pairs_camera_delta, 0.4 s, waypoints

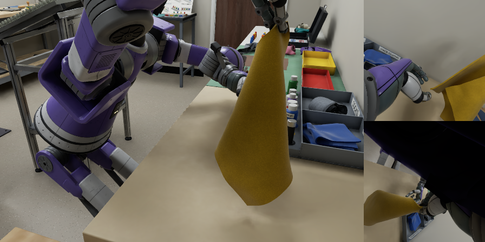R 161 -162 497, 45 71 54, -42 -36 83, 0, tips 13 39 125, 21 51 126, 6 49 125, -10 43 56. L 185 -33 719, -6 74 -67, -100 -2 6, 30, tips 15 -25 124, 24 -69 125, 6 -69 125, -10 -40 66. Base. Camera 455, 0 -89 -45

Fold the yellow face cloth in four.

R: position x=+0 y=+1 z=+0 grip=+1 thumb thumb_x=+5 thumb_y=+33 thumb_z=-16 index index_x=-2 index_y=-17 index_z=-8 middle middle_x=-1 middle_y=-14 middle_z=-8 ring ring_x=+0 ring_y=+0 ring_z=+0 | L: position x=+0 y=+10 z=-19 rotation rx=-2.3 ry=-11.9 rz=-5.3 grip=-1 thumb thumb_x=+0 thumb_y=+0 thumb_z=+0 index index_x=+0 index_y=+0 index_z=+0 middle middle_x=+0 middle_y=+0 middle_z=+0 ring ring_x=+0 ring_y=+0 ring_z=-1 | base forward=+0 left=+0 turn_left=+0.0
